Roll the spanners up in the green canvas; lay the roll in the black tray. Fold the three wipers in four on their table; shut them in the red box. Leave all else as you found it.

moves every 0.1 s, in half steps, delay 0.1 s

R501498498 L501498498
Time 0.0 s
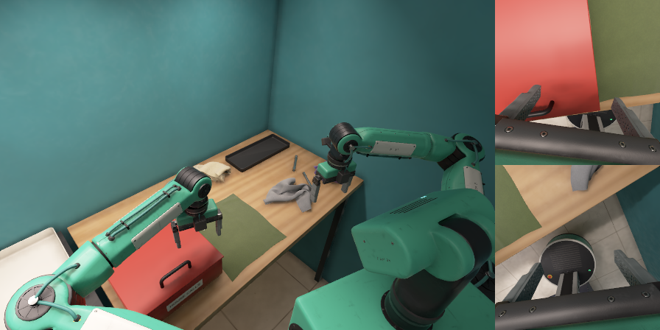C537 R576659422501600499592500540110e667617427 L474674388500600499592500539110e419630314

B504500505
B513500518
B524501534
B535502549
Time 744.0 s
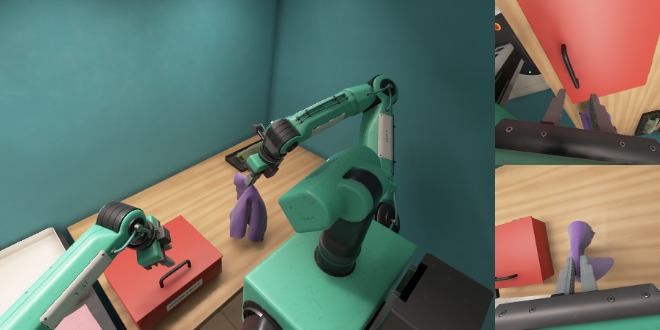C537 R511650426463591516572517567010e610590465 L460663367526593526473481595036e409623268

R500510531 L520494519502522514500
R502504519 L514496513502514510500
R505500504
hold
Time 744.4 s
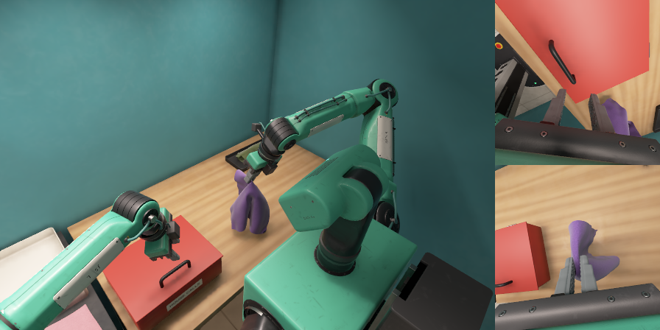C537 R511651430462591516572518567010e612593466 L462662370522595524486479597036e408621274

hold
hold
hold
hold
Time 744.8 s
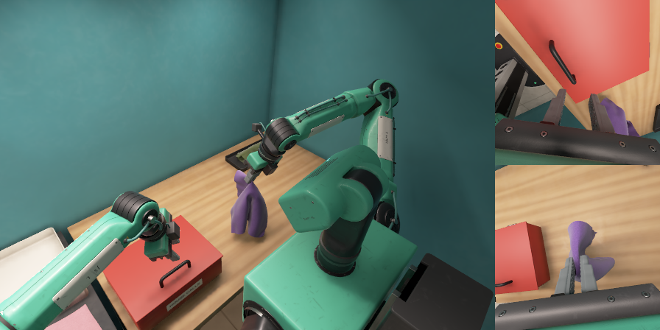C537 R511651430462591516572517567010e612593466 L462662370522594524485479597036e408621274

hold
hold
hold
R501504512 L510498507501512507500e499484520
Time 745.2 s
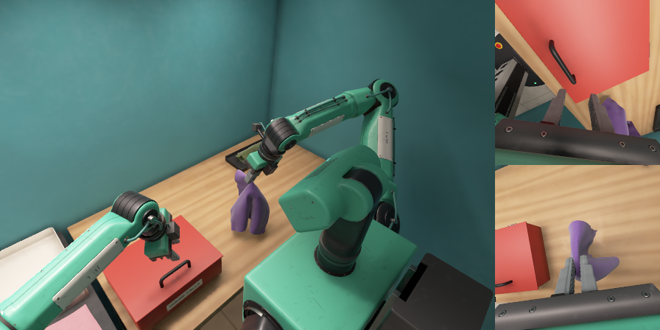C537 R511651430463591516572517567010e612593466 L462662369522594524485479597036e408621274

R501512525 L516498517501522512500
R503518530 L522498524502526514500
R502518528 L520500523502526514500
R499518524 L519500520503526513500
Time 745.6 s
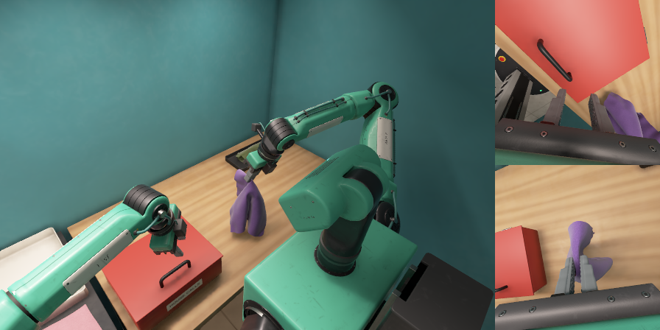C537 R511655436463591516572518567010e614596468 L466662374517596522505477597036e407616283

R499522524 L521500521501526512500
R502524523 L521502521501526512500
R503524526 L523504522501528512500
R501524525e505514504 L524504523503528513500e504484546
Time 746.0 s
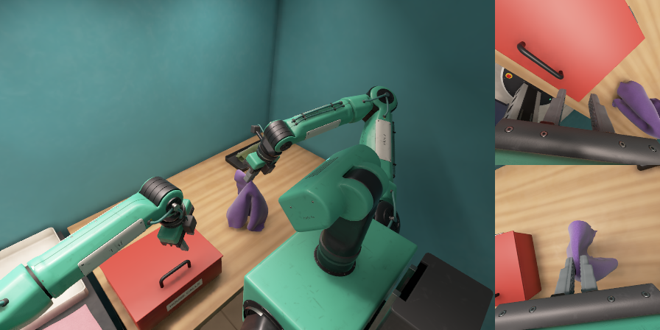C537 R510660442462591516572518567010e615601470 L470663379513597520526477594036e407614293

R501524525 L522502524504526511500
R501524525 L522502524502526510500
R500526527 L523504525502526510500
R499528529 L525506526502526510500
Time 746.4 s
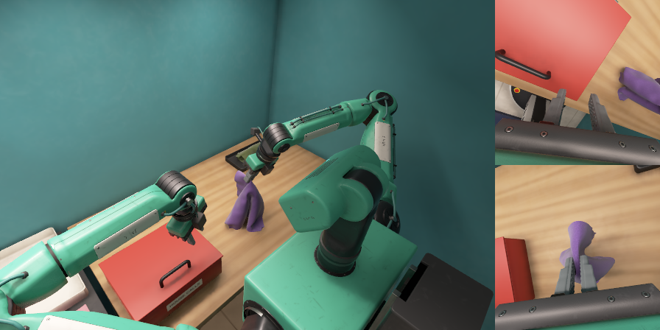C537 R510666447462591516572518567010e617605471 L475664384510598519546479586036e408611304

R500528527 L525506526502526510500
R500528527 L525508526502526510500
R502528528 L527508527502526510500
R500526527 L527508527502526510500e511492550
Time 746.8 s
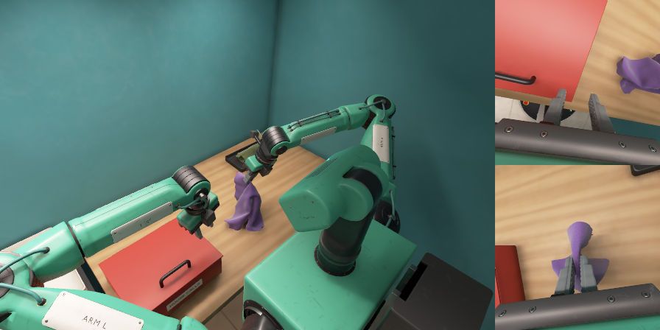C537 R510672454462591516572518567010e618609473 L480666390506598518564482575036e410610315

R500526527 L525508526502528510500e512494548
R500528527 L527512527500528509500e516498554
R499526529 L528514529500526509500e516500554
R501528530 L531516533500526509500e518502558
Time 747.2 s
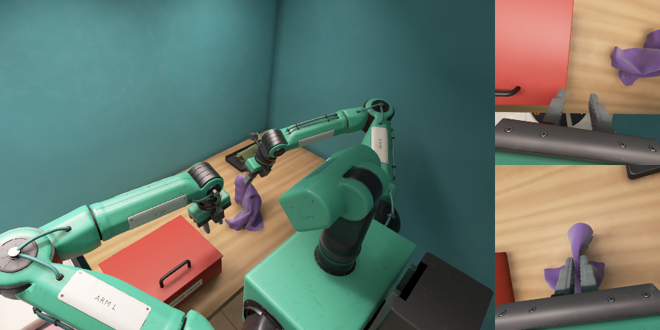C537 R510679460462591516572518567010e619613474 L486669397503598518579487560036e414608326

R500528531 L532516534500526509500e520504559
R499528529 L529516532500526509500e520504554
R499522524 L524514528500528509500e517504546
R500516518503500499500 L520510519500528509500
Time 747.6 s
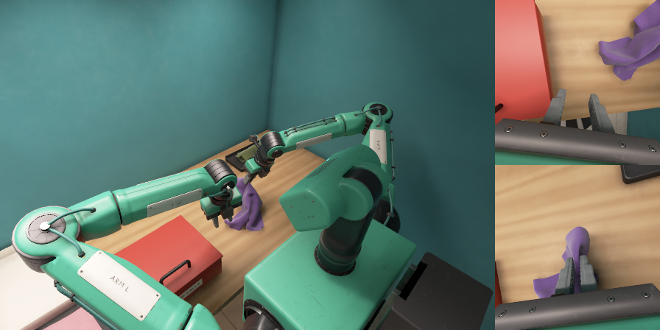C537 R510685467462591516572518567010e620617475 L492672404500599517590492543036e418608338

R499510511 L513506511501524507500
R499504502 L506504505502514505500
L503500499
L500498496500502500500
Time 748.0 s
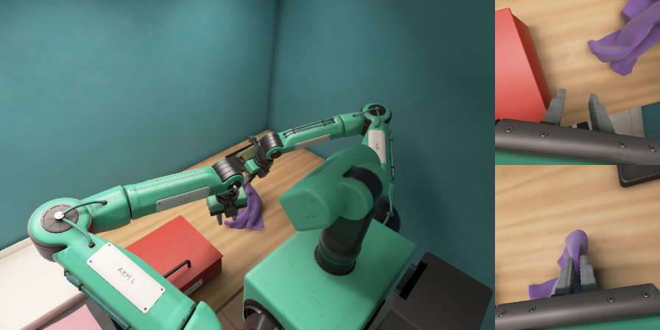C537 R510687469463591517572517568010e620617475 L494674406498598517595496532036e420609342

hold
hold
hold
L501498498
R501500503 L500500500500504500500
